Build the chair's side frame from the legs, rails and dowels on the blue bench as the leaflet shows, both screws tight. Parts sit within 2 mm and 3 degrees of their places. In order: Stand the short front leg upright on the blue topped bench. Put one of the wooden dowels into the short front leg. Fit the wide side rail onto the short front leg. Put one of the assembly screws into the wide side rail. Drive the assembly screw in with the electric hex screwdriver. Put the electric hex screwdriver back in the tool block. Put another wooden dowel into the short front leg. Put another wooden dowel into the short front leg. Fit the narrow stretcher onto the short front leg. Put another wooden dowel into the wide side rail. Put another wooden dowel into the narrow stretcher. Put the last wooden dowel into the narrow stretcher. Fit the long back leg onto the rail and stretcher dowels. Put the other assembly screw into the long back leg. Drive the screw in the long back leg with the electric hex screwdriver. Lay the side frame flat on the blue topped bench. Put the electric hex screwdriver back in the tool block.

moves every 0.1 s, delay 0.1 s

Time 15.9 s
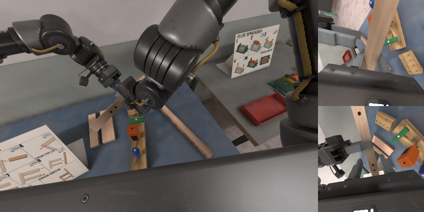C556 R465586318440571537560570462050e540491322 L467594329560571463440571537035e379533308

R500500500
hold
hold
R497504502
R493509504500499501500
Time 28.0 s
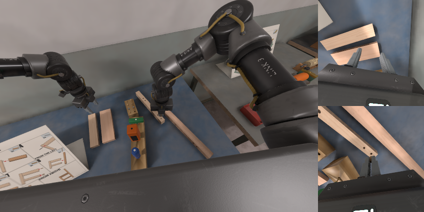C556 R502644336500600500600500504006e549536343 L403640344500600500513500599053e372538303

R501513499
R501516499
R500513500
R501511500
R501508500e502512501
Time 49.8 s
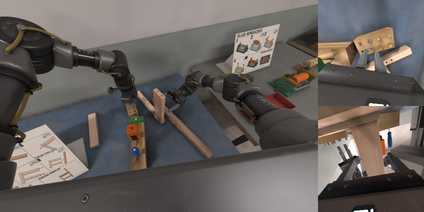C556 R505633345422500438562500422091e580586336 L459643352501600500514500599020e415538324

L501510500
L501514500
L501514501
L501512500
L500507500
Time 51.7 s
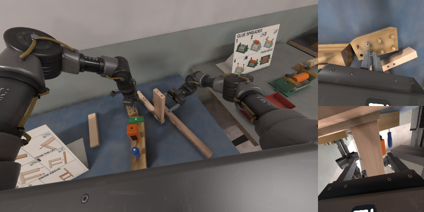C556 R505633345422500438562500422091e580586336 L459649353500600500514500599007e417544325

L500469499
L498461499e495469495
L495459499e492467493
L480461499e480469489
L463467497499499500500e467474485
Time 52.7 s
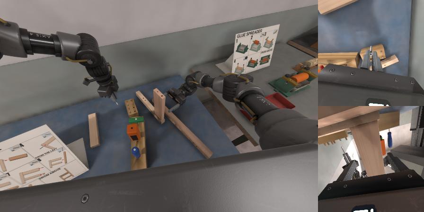C556 R505633345422500438562500422091e581586336 L436627351501600500513500599007e396526316

hold
L500500500
hold
hold
R495500495
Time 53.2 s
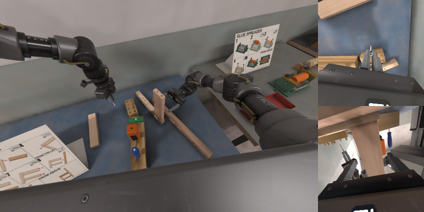C556 R505633345422500438562500422091e580586336 L433629350500600500512500599007e394527315

R490500490
R484499485501500500500
R481499484
R483499486
R487500490
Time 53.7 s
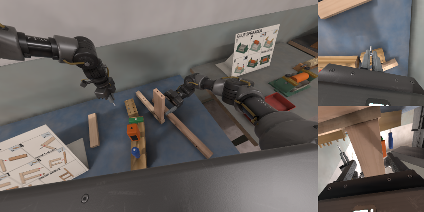C556 R499633340421500438562501421091e582591334 L433629350500600500512500599007e394527315

R494500495
R498500498
hold
R500500500500500500460
R500500500500500500460
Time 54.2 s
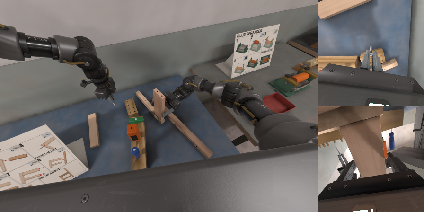C556 R496633337422500438562501422091e582593332 L433629350500600500512500599007e394527315

R500500500500500500460
R500500500500500500460
R500500499500500500490
R500500499500500500490
R500500499500500500490
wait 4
R500497500
R500494500501500501500
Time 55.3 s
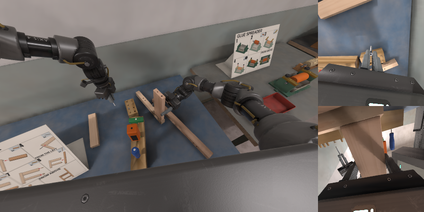C556 R496633337421500438562501421069e582593332 L433629350500600500512500599007e394527315

R500488500505500504500
R500485500511500510500
R500486499520500516500
R500488500527500522500
R500492500531500524500
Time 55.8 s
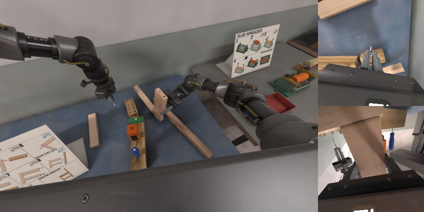C556 R496628337421500438561519423069e586593332 L433629350500600500512500599007e394527315

R500496500532500525500
R500499499532500525500
R500499499531500525500
R500499500531500525500
R500498500531500524500
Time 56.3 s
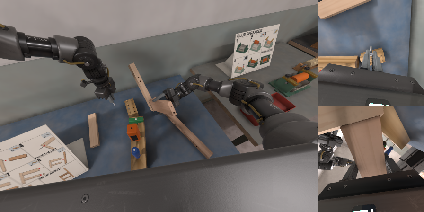C556 R496626337421500438539578451069e590590332 L433629350500600500512500599007e394527315

R500498500532500524500
R500499500532500524500
R500499499532500525500
R500499499531500525500
R500499500531500525500
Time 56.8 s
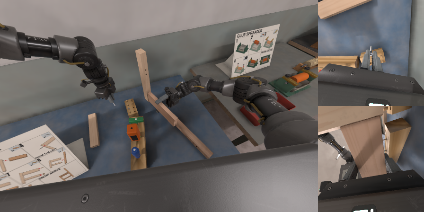C556 R496626337422500438499600502069e592587333 L433629350500600500512500599007e394527315

R500499500531500524500 L501499500500501500500
R500498500531501524500 L504494499500504500500
R500498500530501524500 L510487498501508500500
R500499500530500524500 L522473495501516500500
R500499499530500523500 L534460493500524500500
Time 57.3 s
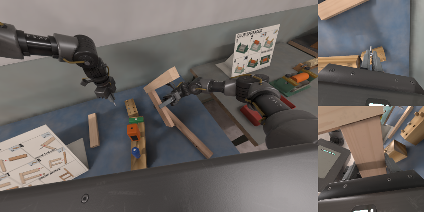C556 R496626337421500438458574553069e593584333 L435627350500600500518500598007e395525315

R500500499530500524500 L543454491499529500500e530462498
R501503499529500523500 L546454490499530500500
R501506500525500520500 L549456490500530500500
R500508500521500516500 L550458490500531500500
R499510500512500509500 L551460489500531500500
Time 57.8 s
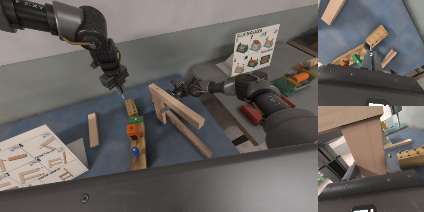C556 R496627337421500438439515578069e591583334 L455605346500600500561500579007e409508314

R499511499504500503500 L553462489500531499500
R500508499 L555464489500531499500e545473490
R500504500 L556467489500531500500
R500502500 L557472489500530500500
L556479489500528500500
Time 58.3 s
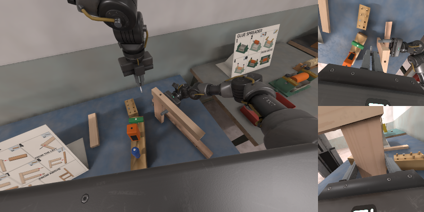C556 R496631337422500438438501578069e589585334 L482587341500600500593500536007e431495310

L543490492500522500500
L529500495500515500500
L513505498499507499500
L504505500
hold
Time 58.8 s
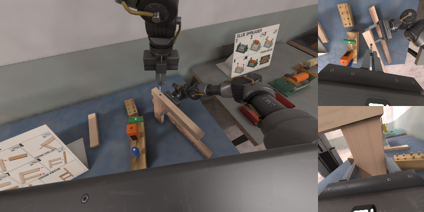C556 R495631337422500438438500578069e589585334 L501582337500600500600500503007e447492307

L499501500
hold
hold
hold
L499503500
